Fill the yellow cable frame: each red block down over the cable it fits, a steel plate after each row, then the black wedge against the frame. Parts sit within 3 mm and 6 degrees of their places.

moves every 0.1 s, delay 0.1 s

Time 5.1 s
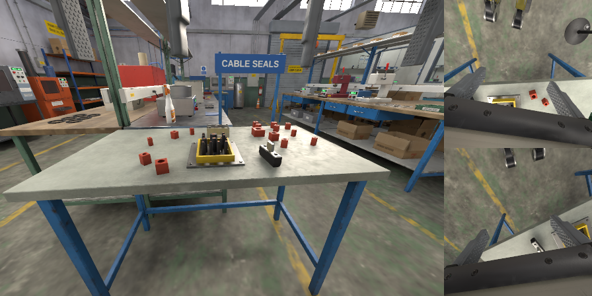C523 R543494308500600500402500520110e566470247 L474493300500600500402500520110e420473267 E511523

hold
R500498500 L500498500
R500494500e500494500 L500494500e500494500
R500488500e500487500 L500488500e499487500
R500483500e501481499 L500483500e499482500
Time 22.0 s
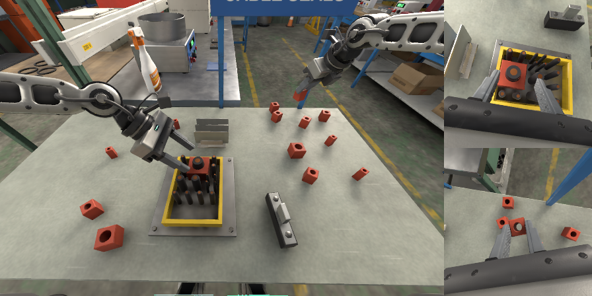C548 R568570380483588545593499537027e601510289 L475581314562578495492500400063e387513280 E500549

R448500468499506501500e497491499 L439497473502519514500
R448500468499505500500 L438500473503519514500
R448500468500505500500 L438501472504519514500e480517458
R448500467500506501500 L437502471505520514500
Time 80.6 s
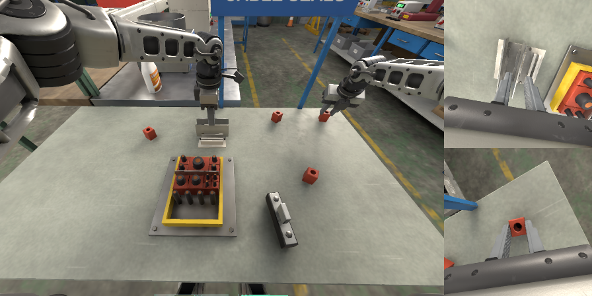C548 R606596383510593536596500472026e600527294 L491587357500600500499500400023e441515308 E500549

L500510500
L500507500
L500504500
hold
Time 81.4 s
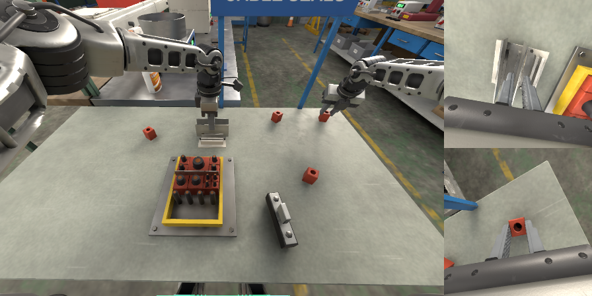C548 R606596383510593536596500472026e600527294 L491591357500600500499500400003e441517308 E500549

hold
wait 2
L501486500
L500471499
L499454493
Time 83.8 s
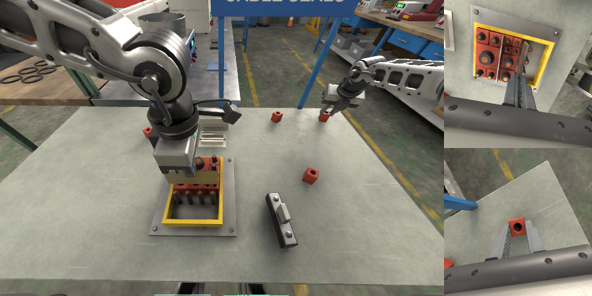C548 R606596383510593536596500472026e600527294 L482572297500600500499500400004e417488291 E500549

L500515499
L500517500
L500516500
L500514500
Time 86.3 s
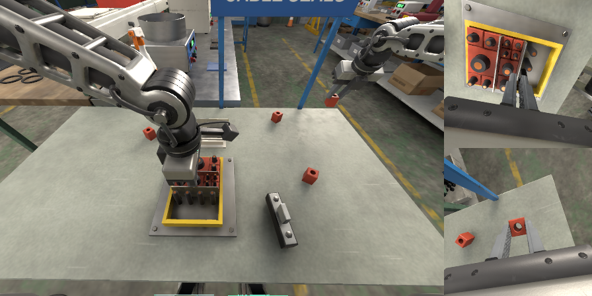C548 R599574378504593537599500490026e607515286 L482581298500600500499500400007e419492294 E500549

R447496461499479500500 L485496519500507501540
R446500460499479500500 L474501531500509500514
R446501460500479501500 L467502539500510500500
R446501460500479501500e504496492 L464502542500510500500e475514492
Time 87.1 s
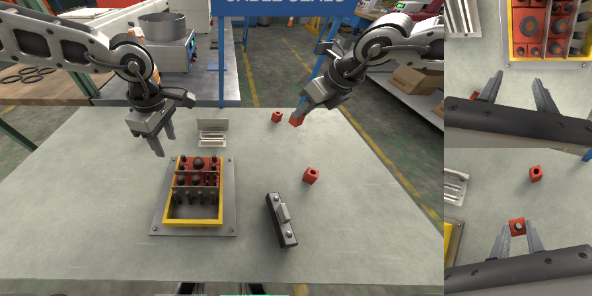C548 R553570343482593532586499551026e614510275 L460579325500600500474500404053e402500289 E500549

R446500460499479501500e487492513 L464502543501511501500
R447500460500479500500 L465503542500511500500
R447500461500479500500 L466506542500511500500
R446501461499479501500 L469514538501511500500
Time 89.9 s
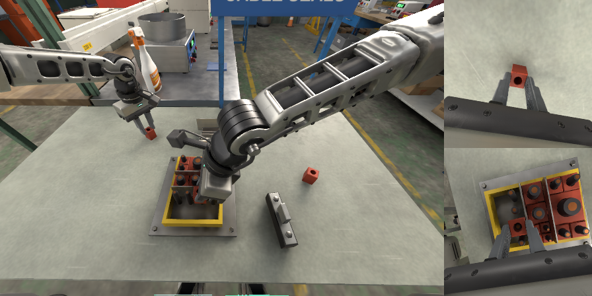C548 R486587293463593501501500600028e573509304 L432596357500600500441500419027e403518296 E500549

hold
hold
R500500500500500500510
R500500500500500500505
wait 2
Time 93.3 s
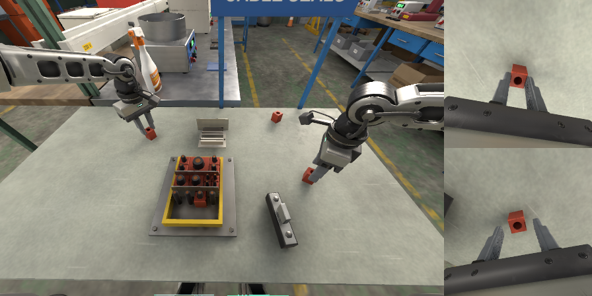C548 R565594312500600500551500586053e620518270 L432596357500600500441500419027e403518296 E500549

R500505500
hold
hold
R500500500500499500466
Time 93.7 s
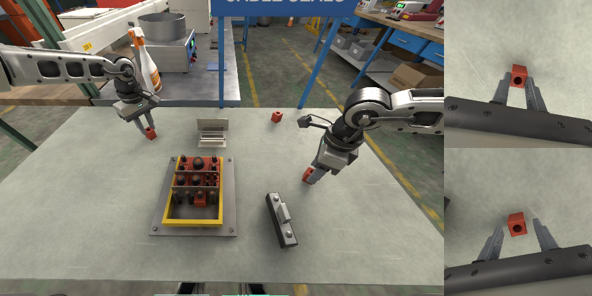C548 R565596312500600500551500586053e619519270 L432596357500600500441500419027e403518296 E500549

hold
hold
hold
hold
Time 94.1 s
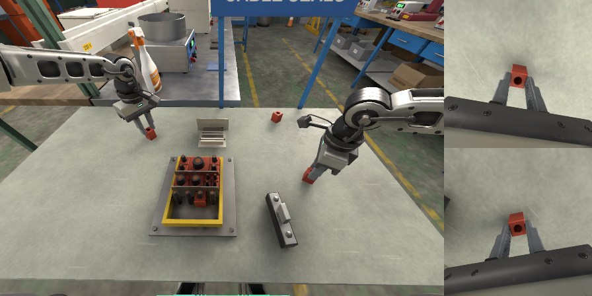C548 R565596312500600500551500586026e619519270 L432596357500600500441500419027e403518296 E500549

hold
R500486500
R499471500
R493456498500497500500e499483495
R484448496499493500500
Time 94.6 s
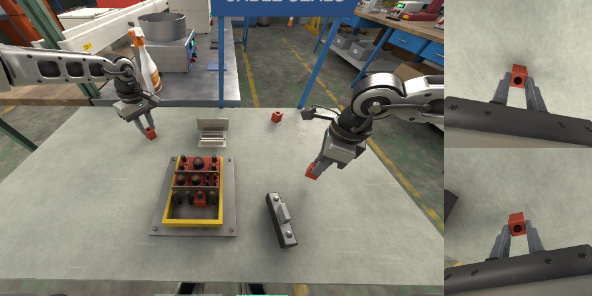C548 R564585311500600501549499587026e620515268 L432596357500600500441500419027e403518296 E500549

R467455491499491500500
R451470487500490500500
R442485485500489500500e467475534
R439495484500489500500e459477537
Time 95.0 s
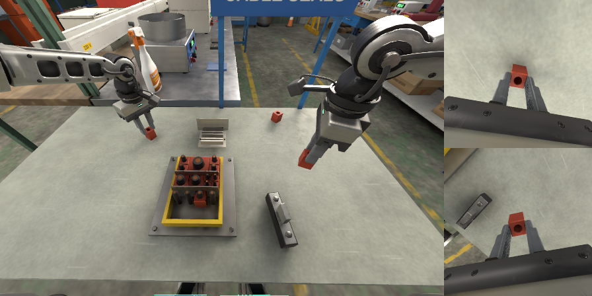C548 R545570306501600500535499594026e610504278 L432596357500600500441500419027e403518296 E500549

R438499484500490501500e453481537
R438501483499490501500e448485535
R438501483499489501500e443489532
R438502484500489501500e440493527
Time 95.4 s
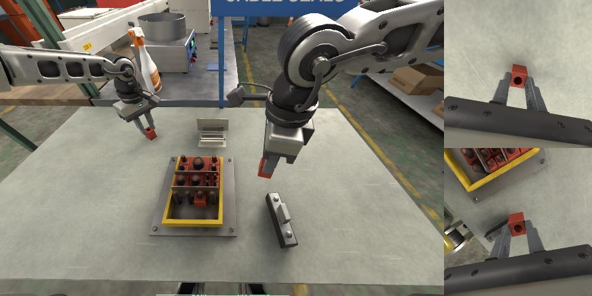C548 R521570300501600500522500598026e593498290 L432596357500600500441500419027e403518296 E500549

R440504485500490501500e440497522
R446508486500490501500e445502516
R462512491500491501500e460504510
R480512496500493501500e479507507
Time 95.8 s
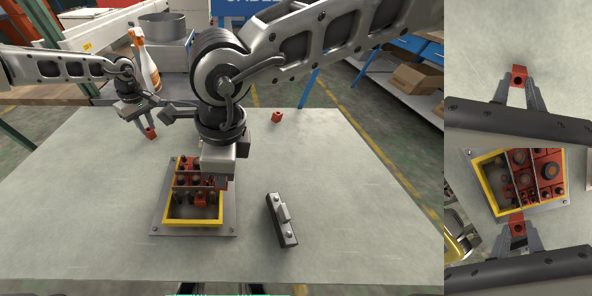C548 R497572293501600500506500600026e568496300 L432596357500600500441500419027e403518296 E500549

R492508499e492506504
R498503500500499501500
hold
hold
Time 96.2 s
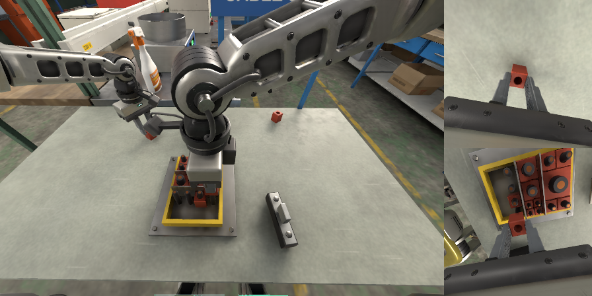C548 R494575293500600500501500600026e562498302 L432596357500600500441500419027e403518296 E500549

R500505500
R500510501
R500512501
R500513500
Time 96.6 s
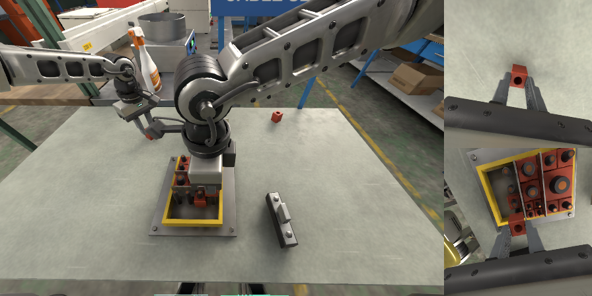C548 R494578293500600500501500600026e561499302 L432596357500600500441500419027e403518296 E500549

R500514500
R500516500
R501519501
R500513500
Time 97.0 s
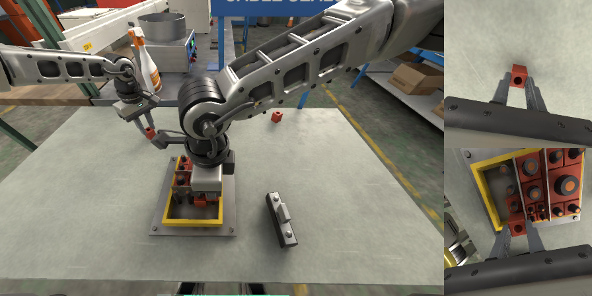C548 R494584293500600500501500600027e560502304 L432596357500600500441500419027e403518296 E500549

R501507500
hold
hold
R500500500500500499510
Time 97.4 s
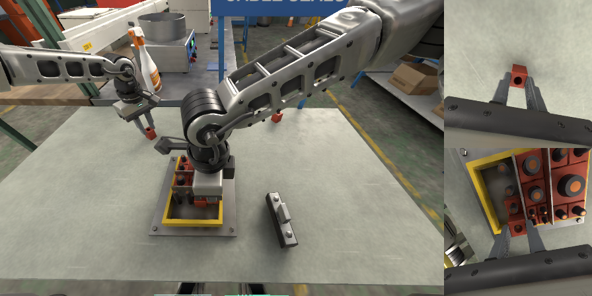C548 R494587293500600500501500600028e560504304 L432596357500600500441500419027e403518296 E500549

R500500500500500499505
hold
hold
L500498500
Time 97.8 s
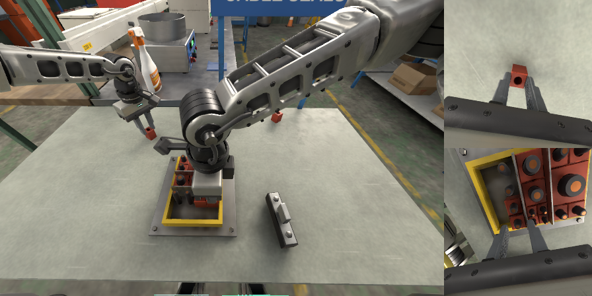C548 R494587293500600500501500600033e559504304 L432596357500600500441500419027e403518296 E500549

R500497501 L500488500
R501493502500501501520 L501474499
R505487507500504502500 L503459496500496500500e498477493
R511484515500508502500 L508449490500492500500
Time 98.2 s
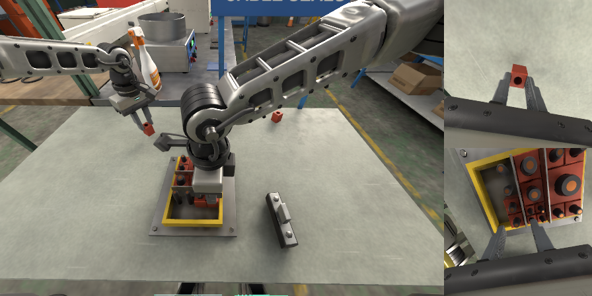C548 R495584294499600500504500600053e562502304 L433586357500600500443500418027e402512294 E500549

R521486530500511503500 L517454477500491500500
R530490543500513503500 L525467465500490500500
R535495549501514503500e540503490 L530482458499489500500
R535499549501513503500e534505490 L534493454499489500500
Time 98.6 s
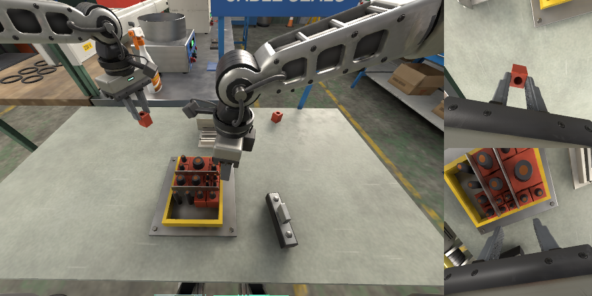C548 R505580308495600501520500598053e573502302 L441571345500600501455501411027e399504289 E500549

R534500550501513503500 L535499452500489500500
R535500550501513503500 L535501452500490499500e502486494
R535500549502513503500 L535501453499490499500
R534501549502513503500 L535501452499489500500
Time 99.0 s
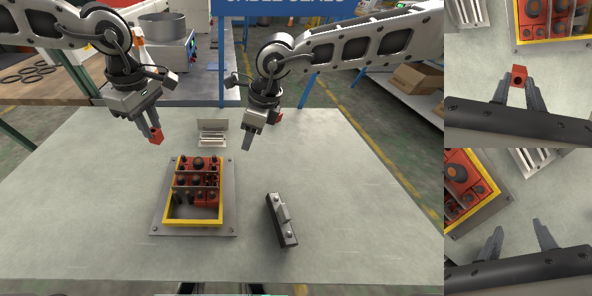C548 R520579331490599503539501592053e587506298 L456570325500600501470501405027e398498285 E500549

R534501550502513503500 L535501452499489500500
R535500550502513503500 L535502453500489499500e520483504
R534499549503513502500 L533504455500489499500e525483506
R534500549503513502500 L529508459499490500500e527486508
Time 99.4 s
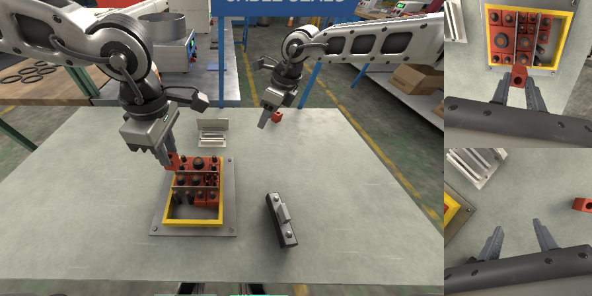C548 R535580352487599508557501582053e592511297 L471571304499600501486501401027e405491286 E500549

R534501550503513502500 L521511472499491499500
R533504549503513502500 L512512486499492499500
R529511545503513502500 L504508495
R525519538503513502500 L501503498500499500500
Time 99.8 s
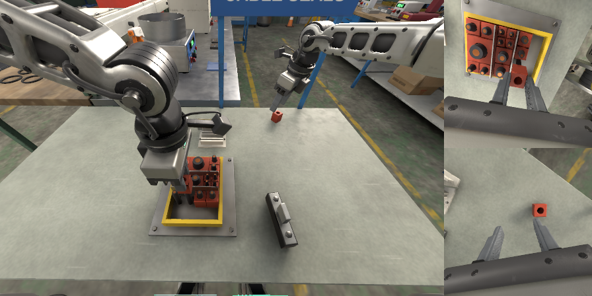C548 R551581374486598514572500569053e589516300 L479575293500600500499500400027e414487289 E500549

R515521524503512502500
R505518511503509501500
R500510504502505501500
hold
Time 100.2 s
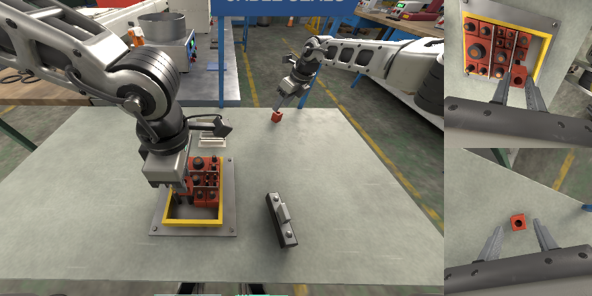C548 R557589382486597520582500557053e584524303 L479575293500600500499500400027e415487289 E500549

hold
hold
hold
R499506499 L499504501
R499513499 L499509501
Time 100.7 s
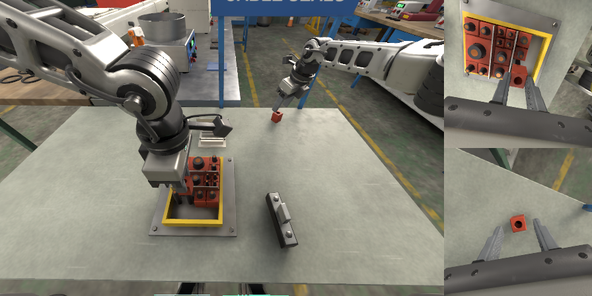C548 R556590382486597520582500557053e584525303 L479576293500600500499500400027e415488290 E500549

R500515499500500499500 L500512500
R500513500 L500513500
R500509499 L500514500
R500505500500500500466 L500515500
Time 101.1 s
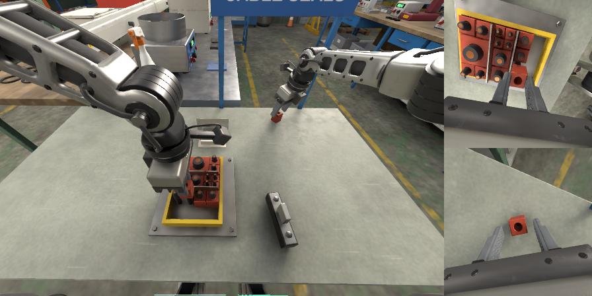C548 R556595382486597520582500557053e584527303 L478581293500600500499500400027e416489291 E500549

L500517501
L500516501
L500510500
R500500500
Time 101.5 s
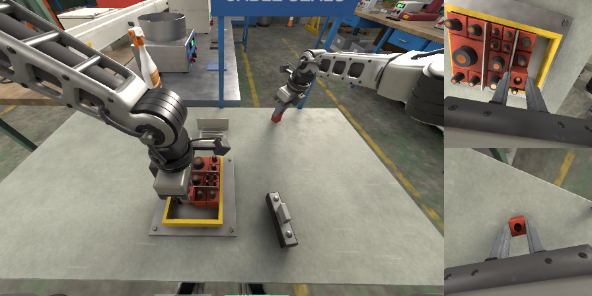C548 R556596382486597520582500557027e583527303 L478588293500600500499500400027e418493295 E500549

hold
hold
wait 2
R500487500 L500500500500500500510
R499472499 L500499500500500500505
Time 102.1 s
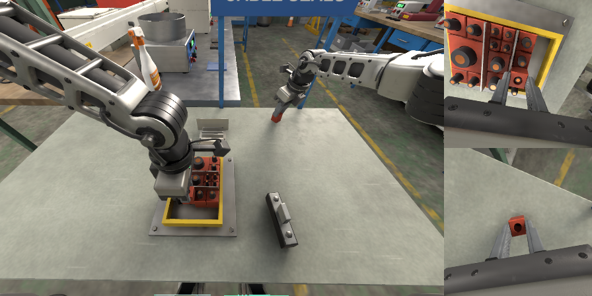C548 R556596382487597520582500557026e583527303 L478588293500600500499500400028e419493295 E500549

R495457496500502500500e505474495 L500497500
R490449489500505500500e508465491 L499493502
R479455478500507500500 L497486508
R469468467500508500500 L493481516e486494489
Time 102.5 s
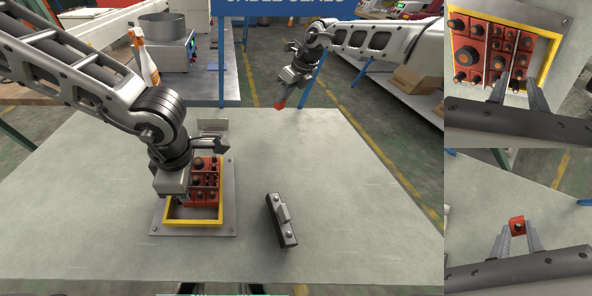C548 R553576379488597522585499552026e586517301 L478586294500600500499500400033e418492294 E500549

R462483460500508500500 L486482533e480499489
R459494457499507501500 L479485549500500500491e478506492
R457500456499507501500 L476490556e482510497
R457501456499508500500 L475493557e489512501
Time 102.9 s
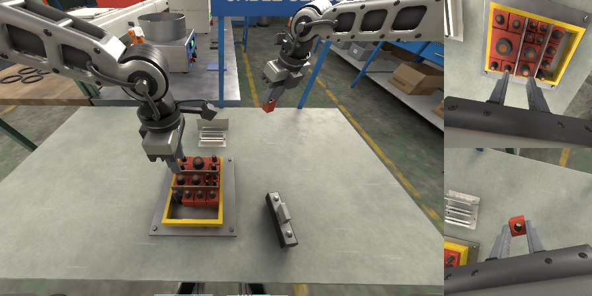C548 R536570361490597523591499542026e590505296 L471578311500600500499500400024e410492290 E500549

R457501455499508500500 L476494557e495512504
R457500455499508500500 L476494556e500511506
R458500456500508501500 L477494554e504511508
R458500456500508501500 L479495550e508510510
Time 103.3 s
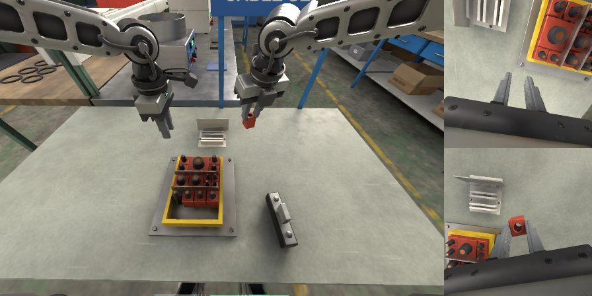C548 R517570341493597524595499531026e584497296 L460575335500600500499500400024e407498291 E500549

R458500456499507500500 L485496537
R458500456499507500500 L491498523
R458500456500508500500 L496499511
R458500456500508500500
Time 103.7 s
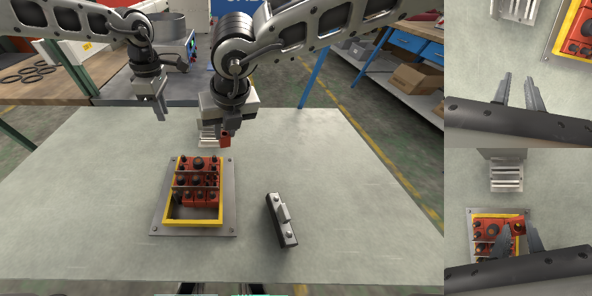C548 R497570320496597525598499519026e565489297 L454574350500600500499500400024e410502295 E500549

R458501456500508501500 L501500500
R458502456499508501500
R460504458499508501500
R464507463500508500500
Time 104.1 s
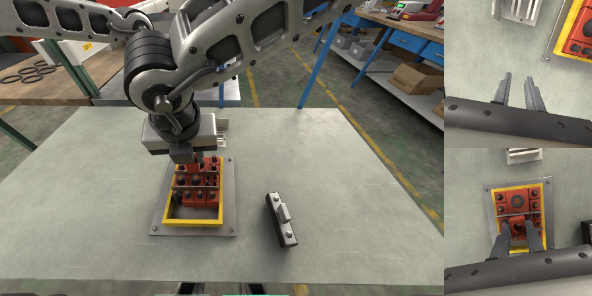C548 R480571303498597525600500508026e549486295 L455574350500600500499500400024e410502295 E500549

R476510475500506500500
R487512487500505501500
R495508496
hold
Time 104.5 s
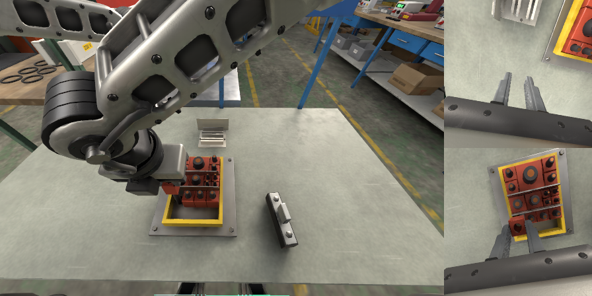C548 R471575293500597525600500499026e533487292 L455574350500600500499500400024e410502295 E500549

hold
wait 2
R501504500
R501508499
R500511499
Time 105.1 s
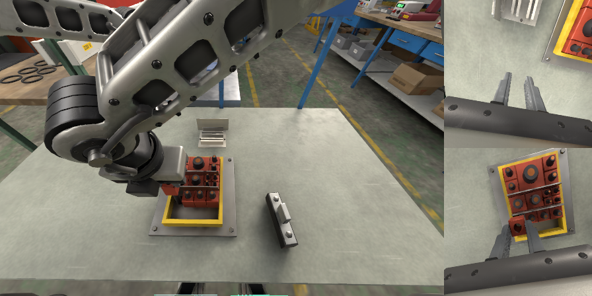C548 R471576293500597525600500499026e533488292 L455574350500600500499500400024e410502295 E500549

R500512500
R500514500
R500516500
R500515500
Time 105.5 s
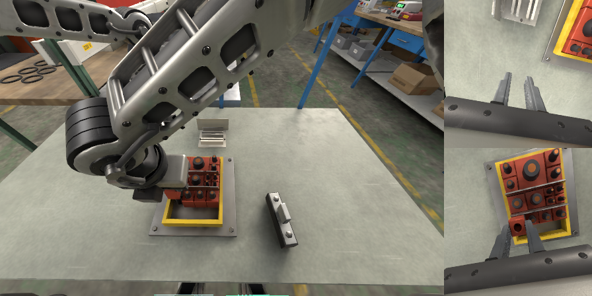C548 R471581293500597525600500499026e531490293 L455574350500600500499500400024e410502295 E500549

R501511500499501499500
R500506500
hold
hold
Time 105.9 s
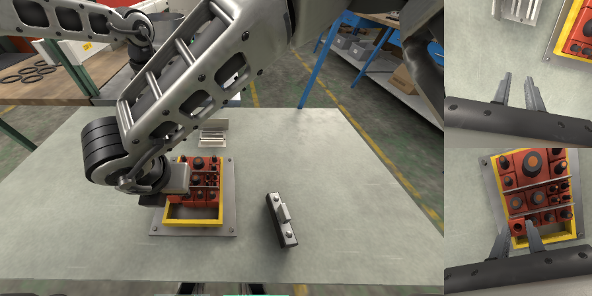C548 R471586293501597524600500498028e529492294 L455574350500600500499500400024e410502295 E500549

hold
R501500500500500500510
R500499500500500500505 L501501501
R500497500 L510502504
R501494500500499500505 L520503509
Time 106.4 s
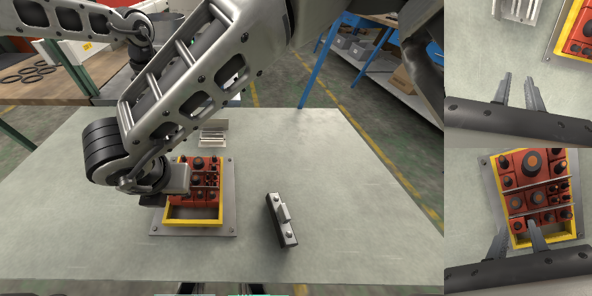C548 R471586293501597524600500498033e529492294 L455574350500600500499500400024e410502296 E500549

R509488500497499500500 L532505515
R520483499493498500500 L541507519
R537484499491498500500 L545508520
R552488498490498500500e559492506 L545508520
